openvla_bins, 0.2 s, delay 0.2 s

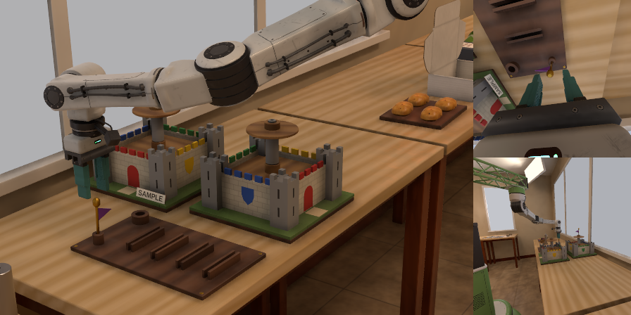R -296 63 1634, 2 93 36, -60 30 -74, 42. Base. Camera 771, -2 -93 -35

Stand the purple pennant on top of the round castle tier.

128 138 132 128 128 128 113 128 128 128
